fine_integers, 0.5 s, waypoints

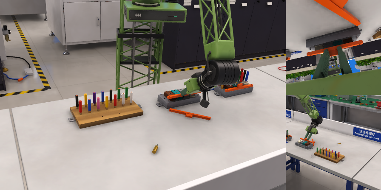R 832 43 57, -70 -23 -68, 31 -95 0, 25. Base. Camera 1832 -333 583, -87 17 -46, 16 98 6
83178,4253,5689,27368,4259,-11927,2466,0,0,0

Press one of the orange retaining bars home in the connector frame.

83103,4150,4783,27378,4253,-11921,0,0,4,2
